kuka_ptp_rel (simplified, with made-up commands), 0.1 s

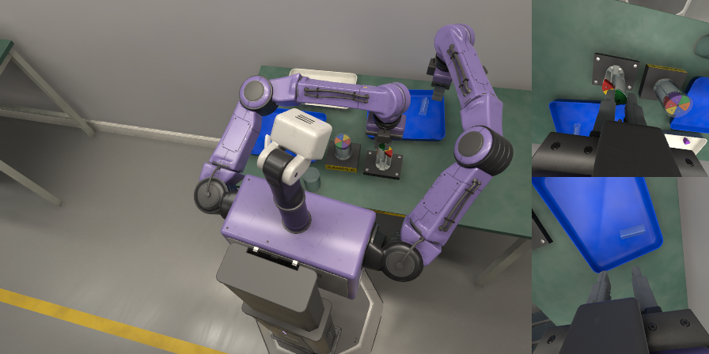R joints 129 23 42 66 -15 -99 -34, 609 -223 152, 0 0 -100, 100 -3 0, 34. L joints 111 -1 92 84 -30 -118 -47, 389 -115 157, 1 3 -100, -13 99 3, 18. Torso joints 593. Base. Camera -252 -227 1257, 35 31 -88, 37 -91 -17

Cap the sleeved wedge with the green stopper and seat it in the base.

R: PTP_REL {A1 0.05, A2 0.01, A3 0.00, A4 0.02, A5 0.03, A6 -0.04, A7 0.03}
L: PTP_REL {A1 -1.14, A2 0.17, A3 -0.57, A4 0.89, A5 -1.72, A6 1.21, A7 -0.18}
L: GRIP(9.0)
